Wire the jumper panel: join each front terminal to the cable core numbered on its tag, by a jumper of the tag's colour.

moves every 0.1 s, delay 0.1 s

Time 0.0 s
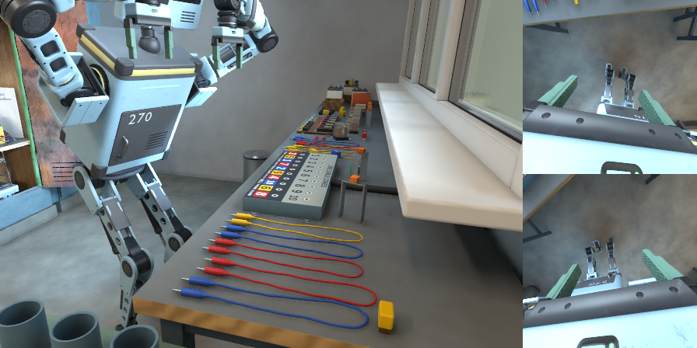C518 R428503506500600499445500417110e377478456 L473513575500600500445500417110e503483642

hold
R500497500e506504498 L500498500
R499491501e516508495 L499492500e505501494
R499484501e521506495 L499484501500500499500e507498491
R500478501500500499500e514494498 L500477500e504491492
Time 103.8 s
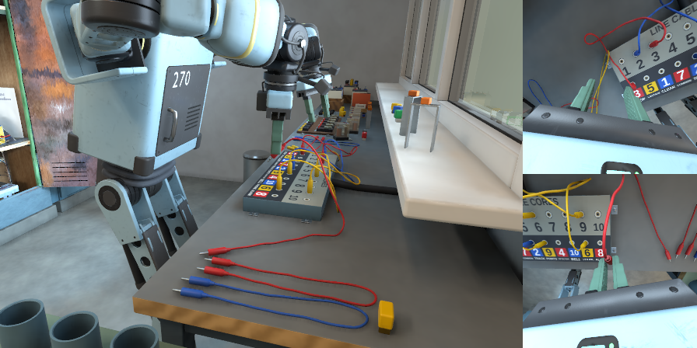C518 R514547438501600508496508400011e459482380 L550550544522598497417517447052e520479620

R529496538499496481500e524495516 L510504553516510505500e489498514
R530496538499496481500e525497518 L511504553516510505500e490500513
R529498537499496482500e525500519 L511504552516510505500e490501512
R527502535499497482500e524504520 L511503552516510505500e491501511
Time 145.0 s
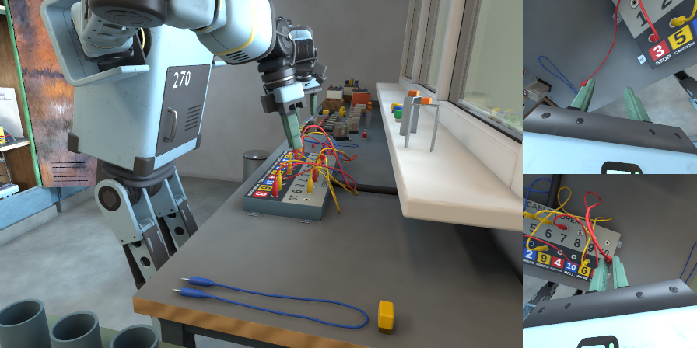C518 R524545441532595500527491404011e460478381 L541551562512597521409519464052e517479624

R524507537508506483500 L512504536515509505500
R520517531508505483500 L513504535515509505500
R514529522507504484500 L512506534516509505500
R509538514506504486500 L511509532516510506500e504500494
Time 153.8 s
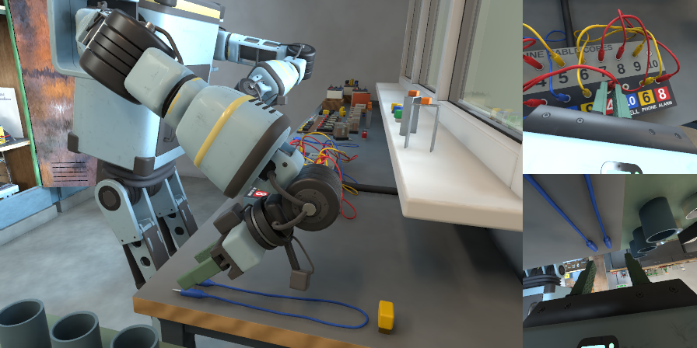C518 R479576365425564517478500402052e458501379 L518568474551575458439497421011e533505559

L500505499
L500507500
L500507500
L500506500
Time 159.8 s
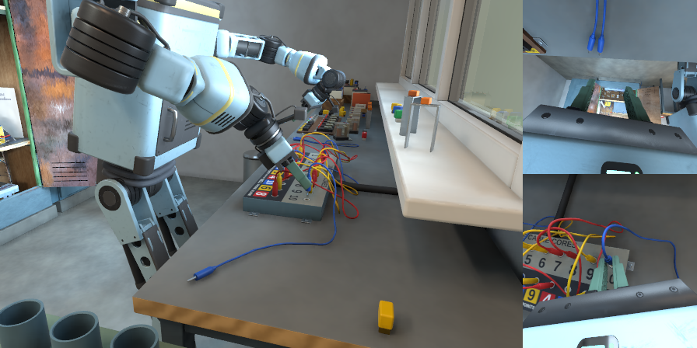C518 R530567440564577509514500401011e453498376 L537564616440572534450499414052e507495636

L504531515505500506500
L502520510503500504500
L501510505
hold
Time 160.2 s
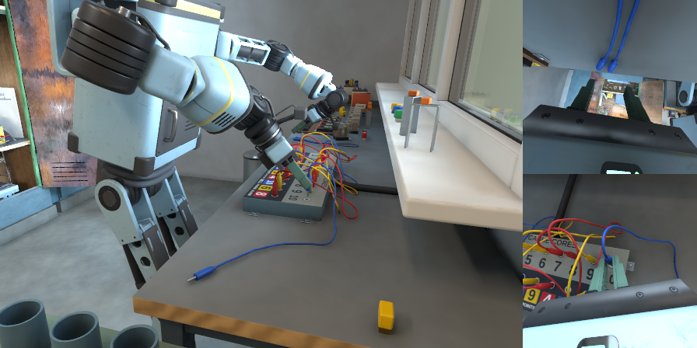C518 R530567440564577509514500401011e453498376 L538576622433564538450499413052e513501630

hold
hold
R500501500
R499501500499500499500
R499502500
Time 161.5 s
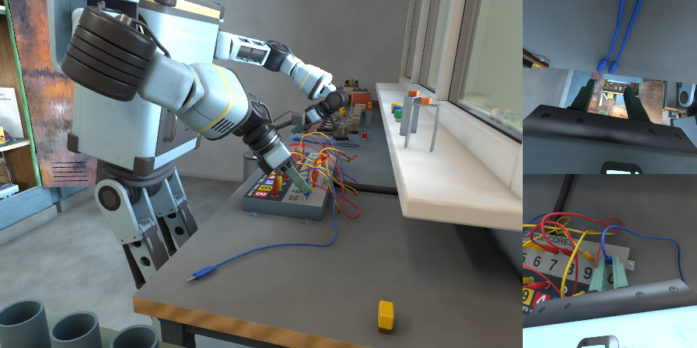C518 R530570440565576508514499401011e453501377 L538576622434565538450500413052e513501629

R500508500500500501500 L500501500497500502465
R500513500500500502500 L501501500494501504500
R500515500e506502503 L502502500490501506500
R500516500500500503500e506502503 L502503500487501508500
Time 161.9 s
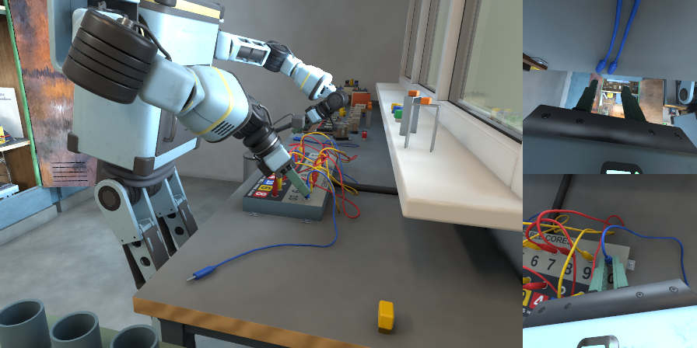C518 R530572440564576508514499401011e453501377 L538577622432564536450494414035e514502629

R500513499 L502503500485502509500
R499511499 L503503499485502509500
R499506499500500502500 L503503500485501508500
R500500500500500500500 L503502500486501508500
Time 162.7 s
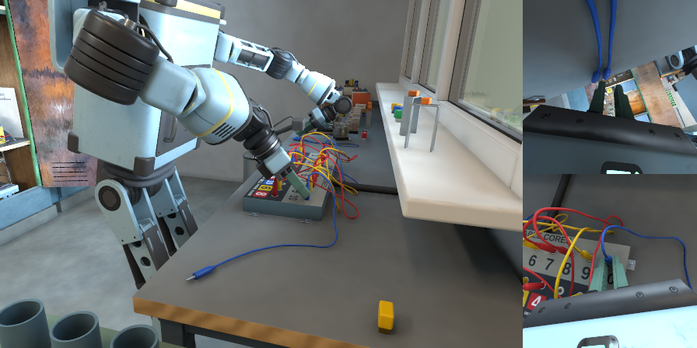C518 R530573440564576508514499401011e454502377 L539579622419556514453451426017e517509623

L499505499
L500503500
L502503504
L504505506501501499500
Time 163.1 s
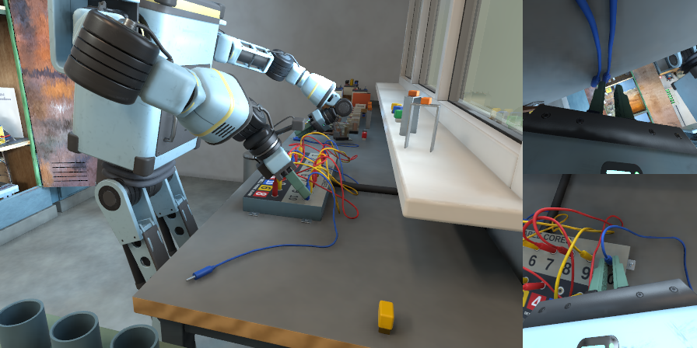C518 R530573440564576508514499401011e454501377 L539581622418555514454450427017e518510622

L502506504506500496500
L500507501512500492500
L499508501515500490500e496489510
L499509500515500489500
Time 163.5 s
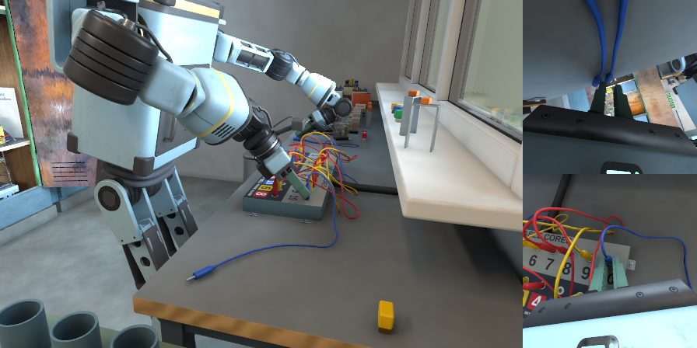C518 R530573440564576509514499401011e454501377 L539581622421558519452458423015e517509623

L500509501515500489500
L499506500515500490500
L499503499515500491500
L499504499514500492500
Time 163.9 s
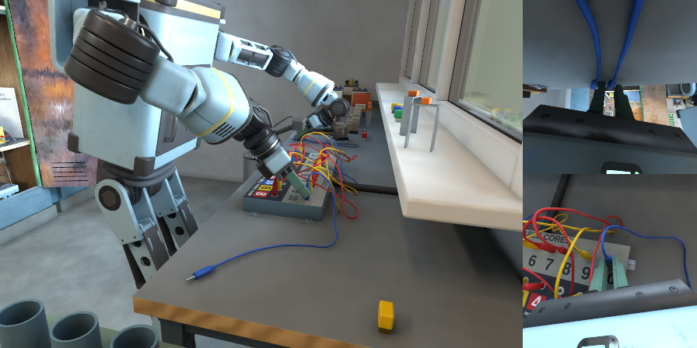C518 R530573440564576508514499401011e454501377 L539584622430564533447485417017e516506626

L500503499508500495500
L500502500502500498500
L500502500
L500502500500500500483
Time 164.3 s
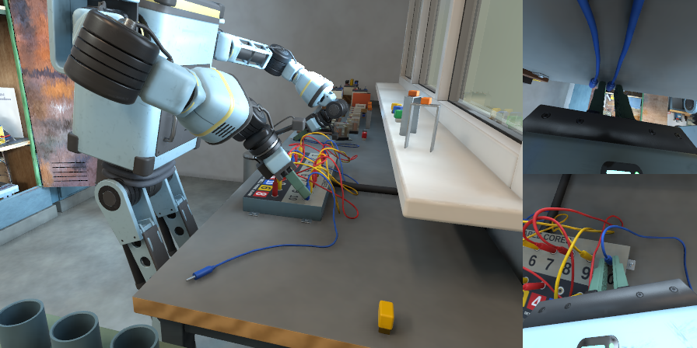C518 R530573440564576508514499401011e454501377 L539584622435564541446500416017e516505626

hold
L499502500499500500500
hold
hold
hold
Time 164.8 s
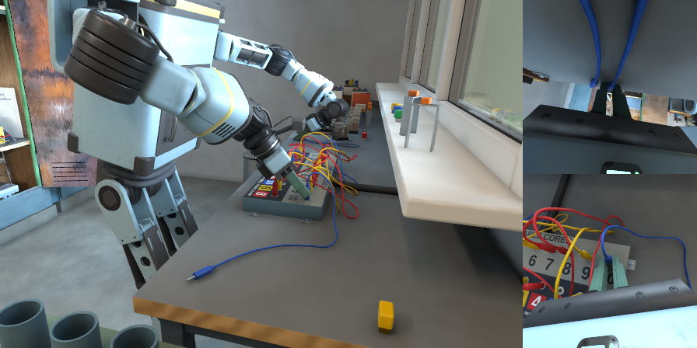C518 R530573440564576508514499401011e454501377 L539585622436564541446501416011e516505626

R500499500500500500513 L500498499
L499492498498500499500
L500479496497500496500
R498500500 L500468493495501493500
R496497499499500502500 L501459489492501490500
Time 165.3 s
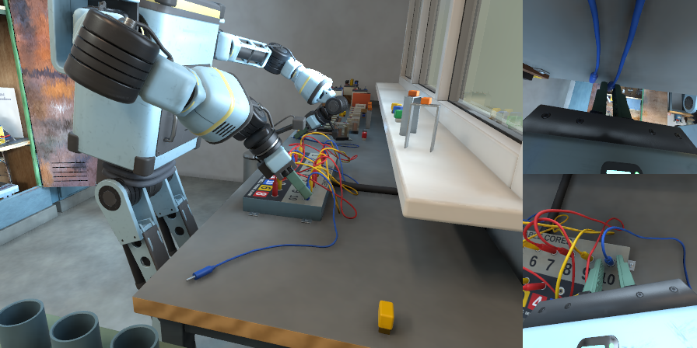C518 R530572440564576508514499401024e454501377 L539580621438567540446500416011e514503629

R494493499499500505500 L501455487490500488500e477476525
R491484498498500509500 L502454486490500487500e475478523
R488477496497499513500 L502457483490501486500e477484519
R489470493495497515500 L503465476490501486500
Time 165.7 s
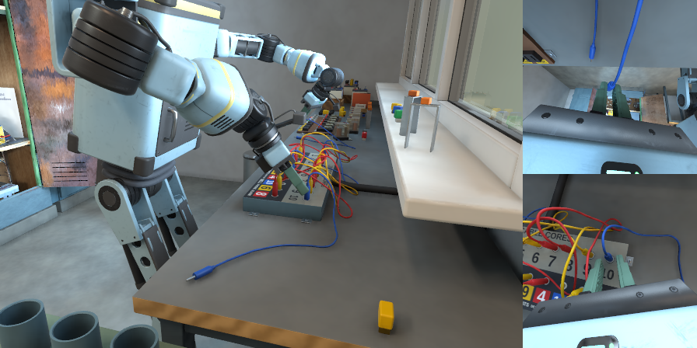C518 R528569439559581507514499401024e454497377 L540561616452582531445499416011e504493639

R489469491494496516500 L504475467489501486500
R490466489493495516500 L507485457489501486500
R489469486493494516528e501471503 L508492451489500486500
R486478480493494516500 L507496448489500485500
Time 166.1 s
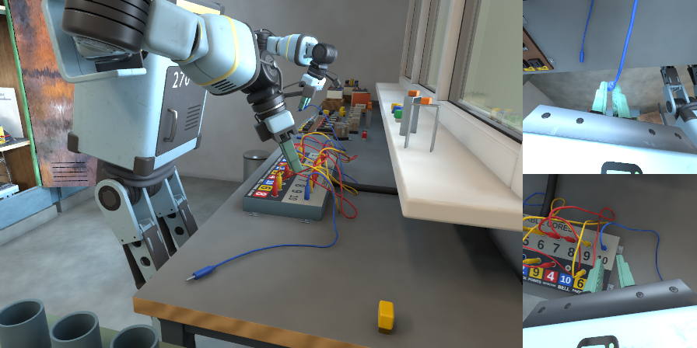C518 R523555436539592502520494402024e454484377 L542549602472594518443499418011e499489643

R482488475493494516500 L507496448489501485500
R478497470493494516500 L507496448490501485500
R476502467492494516500 L508496448490501485500e511495491
R476504465492494516500 L508496448489501485500
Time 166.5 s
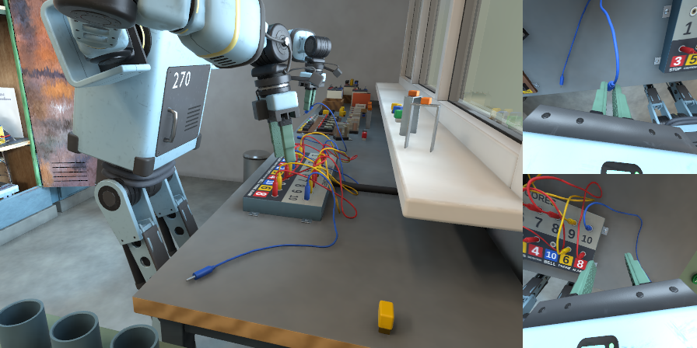C518 R515549425517598495531490405052e451478376 L545548580494600503442499418011e502489641

R476504465493494516500 L508496449489501485500
R475505466493494516500 L507497449489501485500
R476504466492494515500e494498498 L508496448489501485500
R476503466492494515500 L508498449489501485500
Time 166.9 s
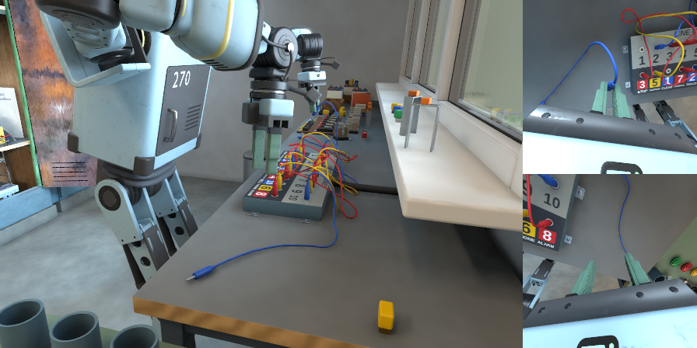C518 R505551410495599485542488410052e447479375 L548546557516598487441499420011e508488636

R476503466492495516500 L508502453489501485500e516503483
R476504466492495516500 L507513462490501485500
R477506467492494516500 L505525471490500485500
R479511470492494516500 L503535480491501486500
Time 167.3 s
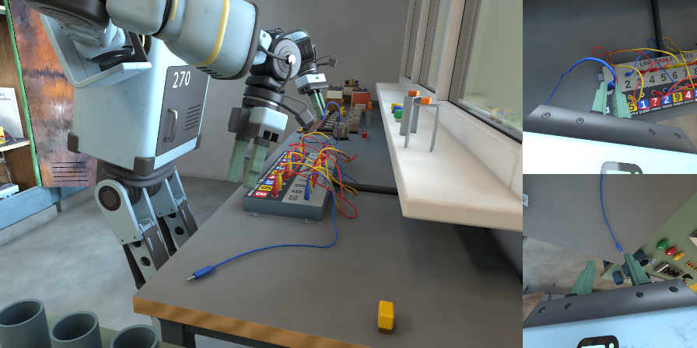C518 R493553393472591471553489416052e445479374 L551549535539587470439499421011e516493627

R482517474492494515500 L503539488492501488500
R485526479493494515500e517508505 L502538495495501493500
R488532483493494515500e524510508 L501532499498500496500
R490533485493494515500 L501522501
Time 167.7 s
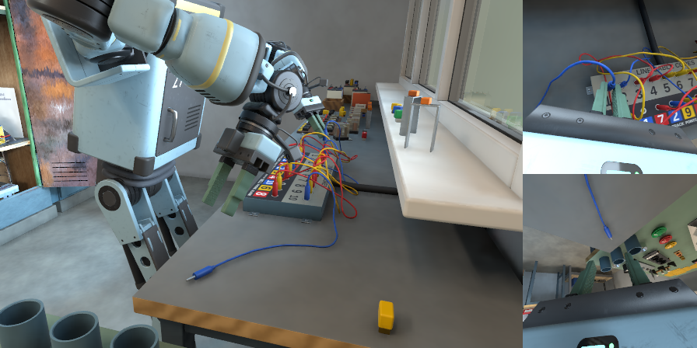C518 R486561384457581459562493422052e448482375 L552562530549578461438500421011e516502627

R490531486493495514500e523522509 L501513501
R492524489495496510500e513523505 L500506500500500500500
R495516493497497506500
R498507497
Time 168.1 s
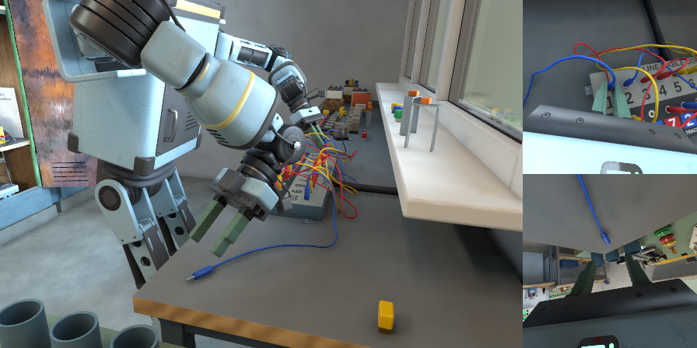C518 R482574378445566449568499427052e457490378 L552569530551577461438500421011e516505626

R500502500499499501500 L500500501
hold
R500500500500500500500
hold
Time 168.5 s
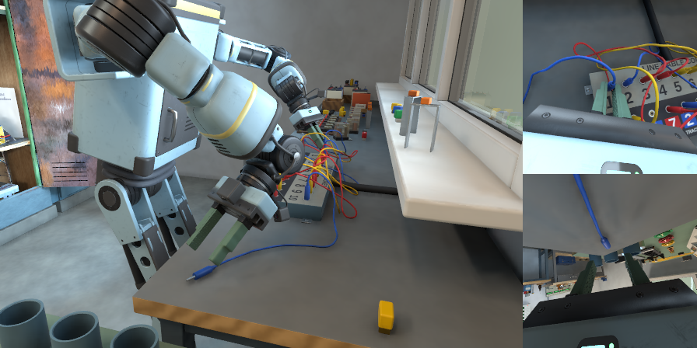C518 R481576377445564446569500428052e459492379 L552569530551577461439500421011e515506626

R500500500
hold
L502500500497500498500
L504500500495500496500
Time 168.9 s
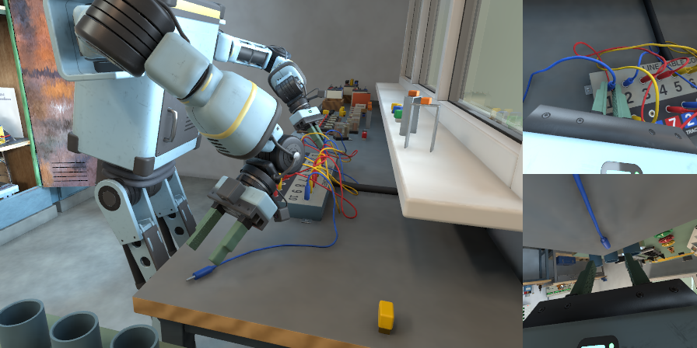C518 R481576377445564447569500428052e459492379 L552569530551577461439500421011e515506626

L503500501496500496500
L502500501
L501502500
L500505499
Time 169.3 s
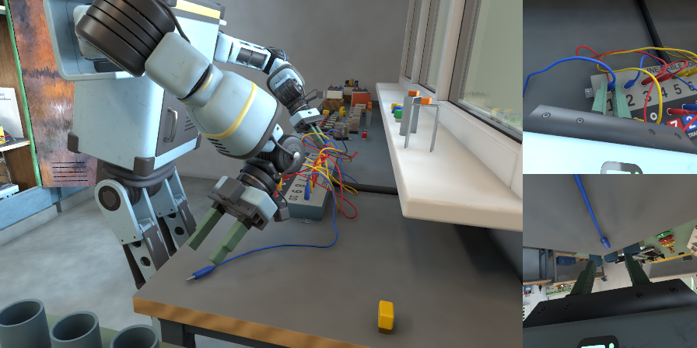C518 R481576377445564447569500428052e459492379 L553569530554572457439499421011e514507628

L500507500
L500507501
L500508501500500500500
L501506500
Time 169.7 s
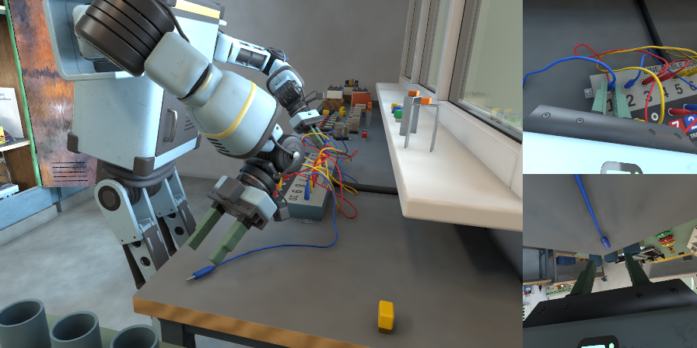C518 R481576377445564447569500428052e459492379 L553571530554572456438499421011e513509628

hold
hold
hold
R500503500500500500467 L501508500501500501500
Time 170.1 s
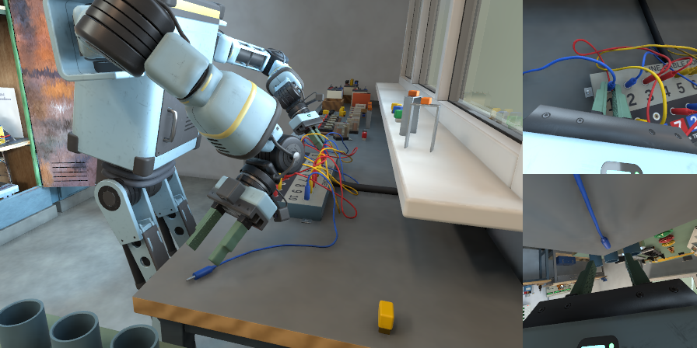C518 R481576377445564447569500428052e459492379 L553571530554572456438499421011e513509628

R500506500500499500500 L501513500
R500510499500498500500 L501515500501500502500e503503495
R500512499500497500500 L500517501e504502495
R501513499 L500517501e503504495
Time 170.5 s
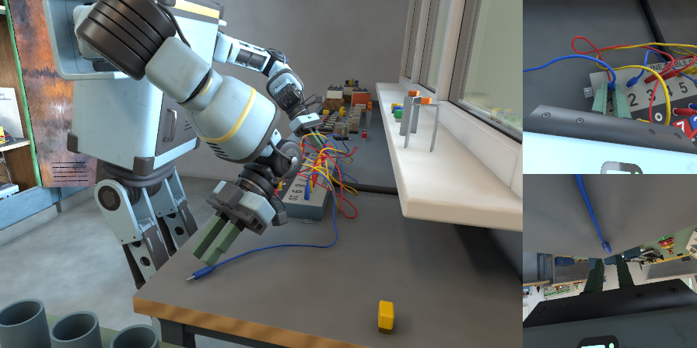C518 R481579377446564446571500429019e459493379 L553573530554572456438499421011e514509627

R502513500 L500513501e502504496
R502510500 L500506501
R501508500e498508500 L500500501501499501500
R501503500 L500499501
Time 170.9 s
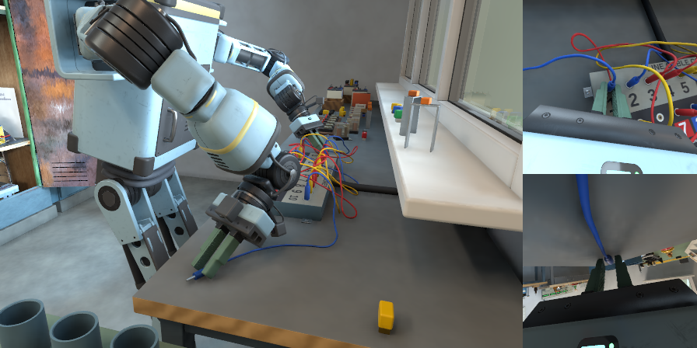C518 R481584377446564445571500430019e461496380 L553574530554572456438499421011e514509627

L500499500500500500500
R500502500501499499500
R501502500501499499481
hold
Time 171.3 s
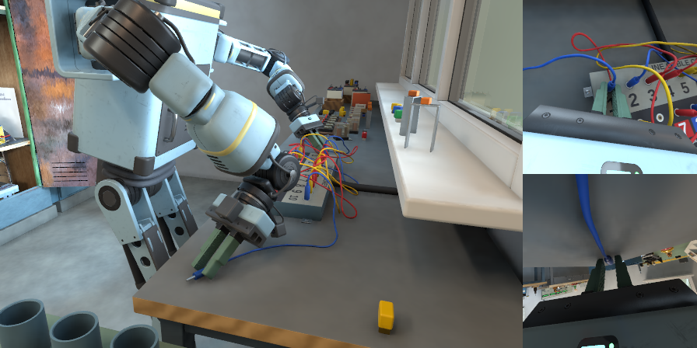C518 R481584377447564444572500430019e460497380 L553574530554572456438498421011e514509627

R500502500
hold
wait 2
R500498500 L500499501500500500513
R500491501501501498500
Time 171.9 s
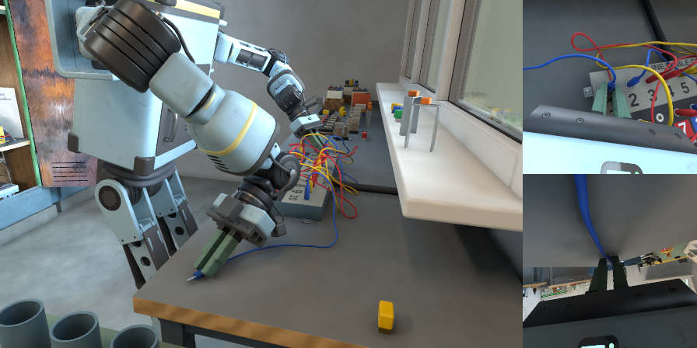C518 R481584377447564444572500431011e460497380 L553574530554572456438498421013e514509627

R501477504503502495500 L499500500
R503466508505503492500 L499500500
R504458510506505488500 L497497502502500502500
R505455512507506485500 L495492504504500504500
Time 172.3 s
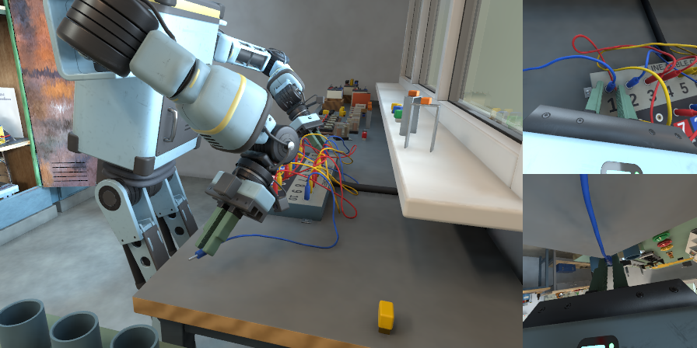C518 R482570380453574451569496427011e450490375 L553573530553573457438499421024e514508627

R506455514508506484500 L492483507506500507500
R507458517508506485500e472484493 L491475510509501510500
R510467525508506485500e481487496 L493467512512503511500
R514479534508506484500e492492499 L496463514514505511528
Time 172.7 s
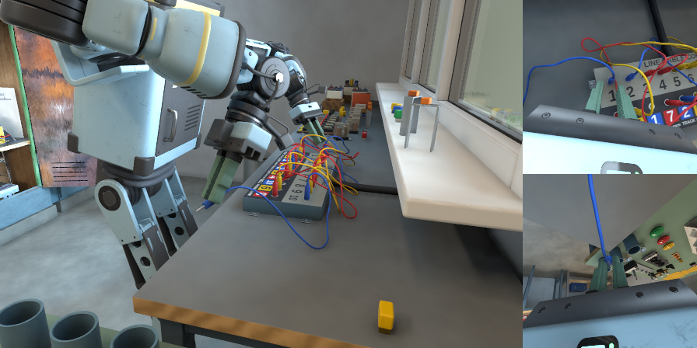C518 R485553386467587463561490422011e439484372 L550565534545582465438500422024e515502628

R517489541508506484500e501495501 L497462517514506510500
R519495545509506484500e508496503 L497468521515506510500
R520497547509506484500 L498479530515506510500
R520498547509506484500 L498492538515506511500
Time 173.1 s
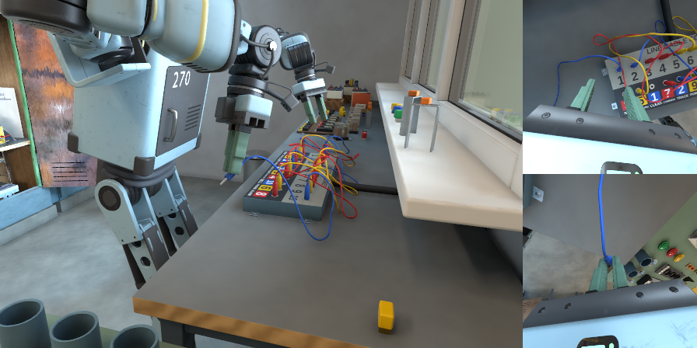C518 R492549404487596476551486415011e439481372 L549550542529594481430507429052e515489628

R520497548508506483500 L498499545515506510500
R520497547508506483500 L497503547515506510500
R520497547509506483500e518497507 L497505548515506510500
R521497547509506483500e521496508 L498504547515506510500e491497509
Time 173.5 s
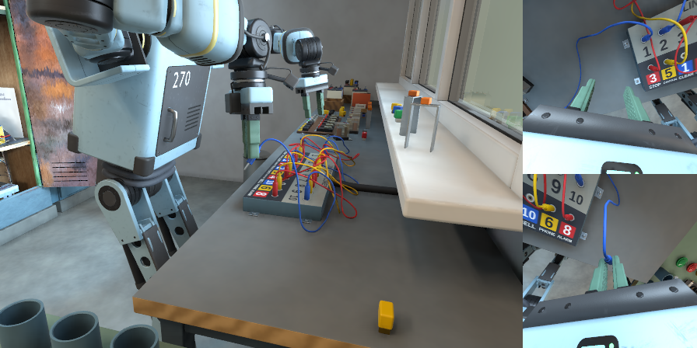C518 R502547427512599490538486408011e447480374 L547550564512599503422511439052e510487634

R520497547508505484500e524498510 L497504547515506510500e492497507
R520496547508505484500e526500512 L497504547515506510500e493499508
R520497547509506483500e529502514 L497505547515506510500e493501506
R520500545509506483500 L497505548515506510500e494502506
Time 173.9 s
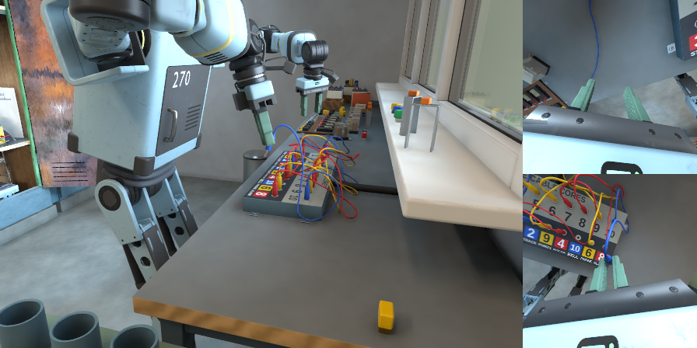C518 R509545445532595499529489405011e455479378 L546552582500598522416511447052e507486636

R518507539508506483500 L498504547515506509500e494502505
R514518532508506484500 L498505547515506509500e495503504
R510529523508505485500 L498508544515506509500e497503502
R506538515507504487500 L497515540515506510500
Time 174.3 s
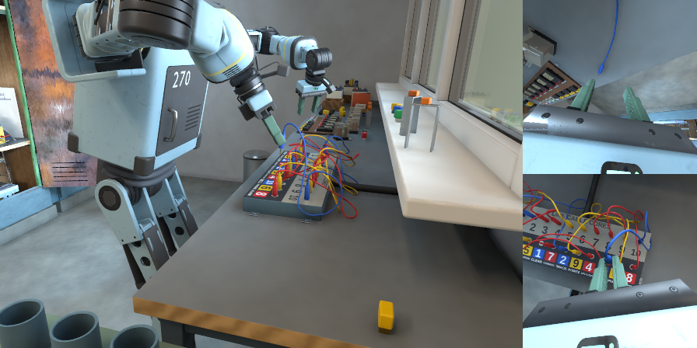C518 R516550462554584506518496402011e467485385 L546554603489590543410510458052e504487639

R503536508505503490500 L498524533515506510500
R501533503503502495500 L499534527516506510500
R501523500501501498500 L500537523515506509500
R500514499 L499536519513505508500
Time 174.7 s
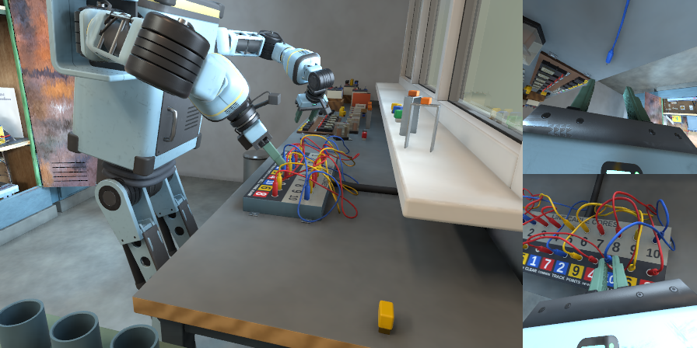C518 R518565465563577509514500401011e470501387 L545565617481575563405504468052e507491636

R500507499 L499528514510504506500e515510485
L500518510507503504500
L501508505
hold
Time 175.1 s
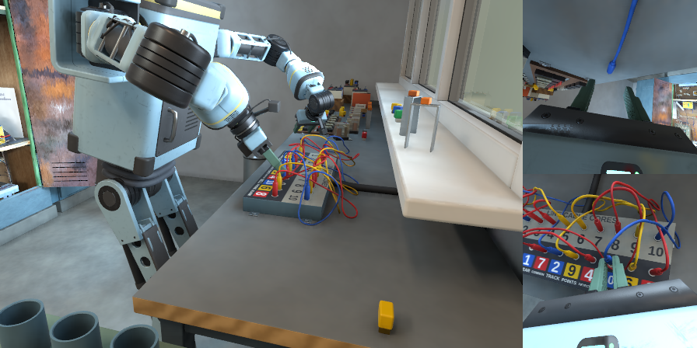C518 R518567465564577509514500401011e470504387 L544576622479564574404500473052e513496630

hold
hold
R499501501
R499502501501500499500
R499503501501500498500
